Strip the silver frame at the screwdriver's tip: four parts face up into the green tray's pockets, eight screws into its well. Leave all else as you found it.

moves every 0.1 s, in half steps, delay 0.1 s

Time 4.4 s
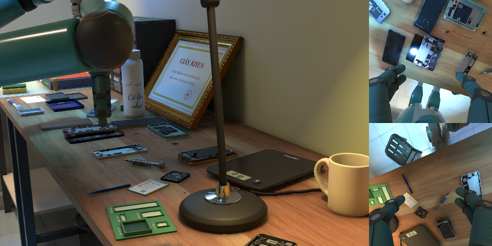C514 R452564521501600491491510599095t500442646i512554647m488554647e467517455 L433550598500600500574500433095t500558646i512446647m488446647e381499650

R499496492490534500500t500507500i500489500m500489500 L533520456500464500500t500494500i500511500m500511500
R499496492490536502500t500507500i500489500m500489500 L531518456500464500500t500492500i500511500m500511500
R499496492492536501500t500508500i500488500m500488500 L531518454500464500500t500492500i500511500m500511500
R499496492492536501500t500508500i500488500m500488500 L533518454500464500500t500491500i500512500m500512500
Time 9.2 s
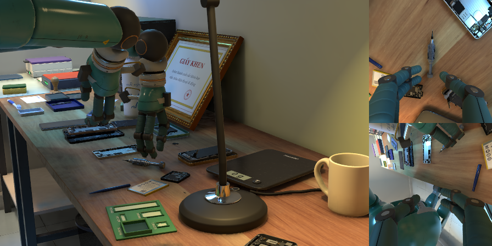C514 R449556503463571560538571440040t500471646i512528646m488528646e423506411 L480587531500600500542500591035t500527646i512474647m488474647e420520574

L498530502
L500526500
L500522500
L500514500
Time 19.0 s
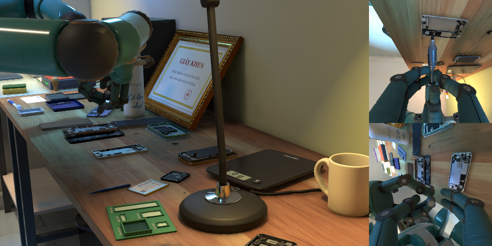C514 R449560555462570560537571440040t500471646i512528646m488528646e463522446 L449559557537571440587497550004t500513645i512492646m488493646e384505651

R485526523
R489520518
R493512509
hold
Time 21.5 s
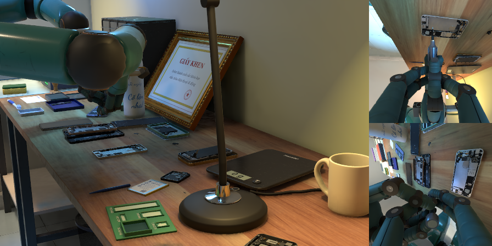C514 R446565559462570561537571440005t500488645i512506646m488513646e464525450 L449559557537571440587497550005t500514645i512492646m488493646e384505651

Rt500514493m500487495
Rt500515493
Rm500486495
hold
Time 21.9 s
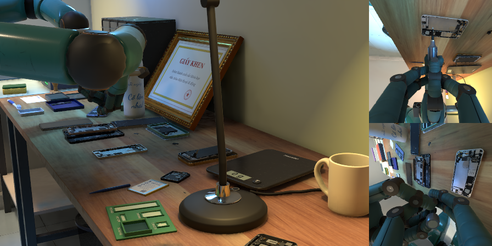C514 R446565559462570560537571440004t500488645i512505646m488513646e464525450 L449559557537571440587497550005t500514645i512492646m488493646e384505651

Rt500516492i500491495m500486494
Ri500490495m500485494
Rt500517492
hold
Rt500518491m500484493
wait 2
Rt500519491i500489495m500483493
Rt500519490
Rm500483492
Rm500482492
Rt500515493i500492496m500487494
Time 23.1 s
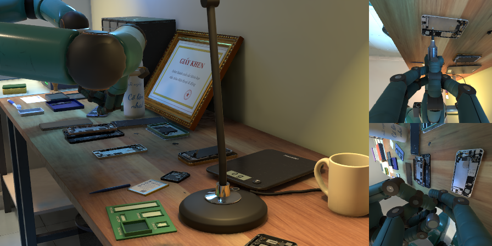C514 R446565559462570560537571440003t500489645i512505645m488513646e464525450 L449559557537571440587497550004t500514645i512492646m488493646e384505651

Rt500505498i500497499m500495499
Rt500499500i500501500m500501500
Rt500498500i500502500m500502500
Rt500497500i500503500m500503500
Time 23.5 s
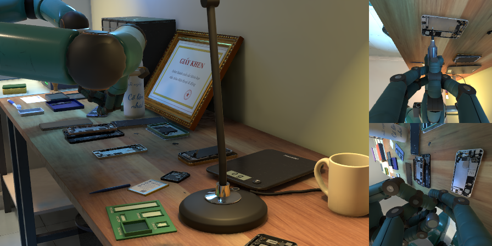C514 R446565559462570560537571440007t500486645i512506646m488514647e464525450 L449559557537571440587497550005t500514645i512492646m488493646e384505651

Rt500496500i500504500m500504500
Rt500495500i500511501m500506500
Ri500513501m500506500
Rm500503500
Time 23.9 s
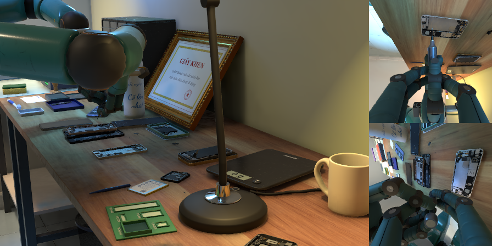C514 R446565559462570560537571440019t500482645i512515646m488520647e464525449 L449559557537571440587497550005t500514645i512492646m488493646e384505651

Ri500504500m500498500
Ri500499500
hold
hold
hold
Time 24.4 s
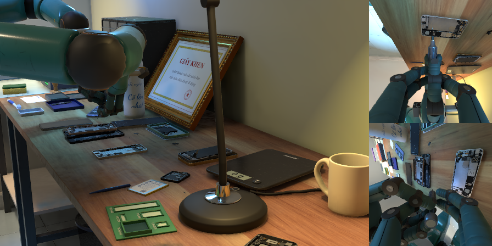C514 R446565559462570560537571440020t500481645i512518646m488518647e464525449 L449559557537571440587497550005t500514645i512492646m488493646e384505651

hold
R498500498
hold
R498500498
Rt500504500i500496500m500496500
Rt500505500i500495500m500495500
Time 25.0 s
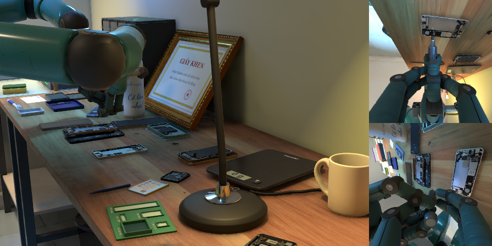C514 R446565559462570560537571440020t500481645i512518646m488518647e464525449 L449559557537571440587497550005t500514645i512492646m488493646e384505651

Rt500505500m500495500
Rt500505500i500495500m500495500
Rt500505500i500495500m500495500
Rt500499500i500499500m500498500
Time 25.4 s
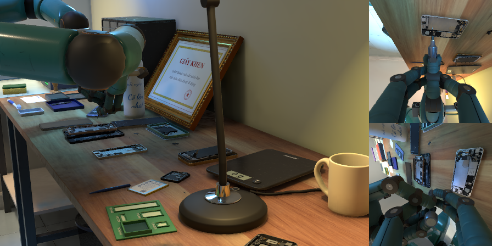C514 R446565559462570560537571440010t500486646i512513647m488513647e464525449 L449559557537571440587497550005t500514645i512492646m488493646e384505651

Rt500507496i500495497m500494497
Rt500515492i500489494m500489494
Rt500522489i500485493m500485493
Rt500520490
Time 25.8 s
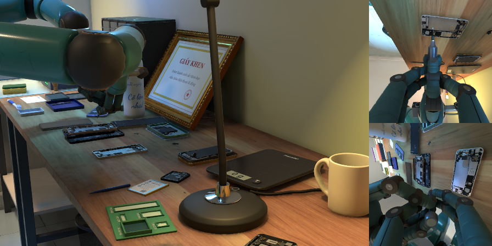C514 R446565559462570560537571440006t500488645i512511645m488511646e464525449 L449559557537571440587497550004t500514645i512492646m488493646e384505651

hold
Rm500485494
hold
hold
Rt500510496i500493498m500492497
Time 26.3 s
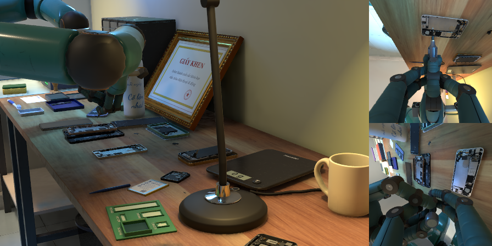C514 R446565559462570560537571440005t500489644i512510645m488511646e464525449 L449559557537571440587497550004t500514645i512492646m488493646e384505651

Rt500501500i500499500m500500499
Rt500499500i500501500m500501500
Rt500498500i500503500m500503500
Rt500497499i500504499m500503500
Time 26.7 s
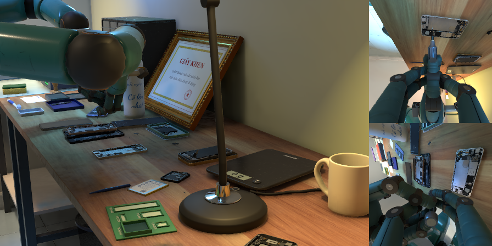C514 R446565559462570560537571440009t500486645i512512646m488513646e464525449 L449559557537571440587497550004t500514645i512492646m488493646e384505651

Rt500497500m500504500
Rt500497500i500503500 Lt500493497i500505498m500503499
Ri500502500
hold
